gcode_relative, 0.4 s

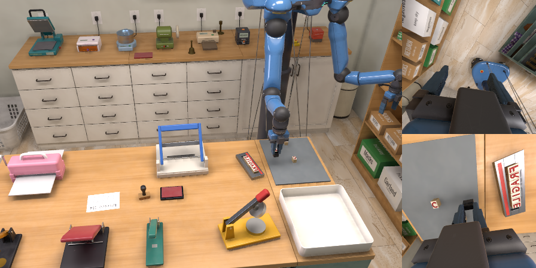R 470 -422 93, 1 0 -100, -28 -96 0, 21. L 451 395 101, 0 0 -100, 0 -100 0, 94. Base. Camera 1580 -1398 1266, -72 36 -60, 44 90 0

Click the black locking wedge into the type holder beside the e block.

T1 G91 G1 X-68.9 Y-74.7 Z-0.5 A0.0 B0.4 C7.0 S0.0
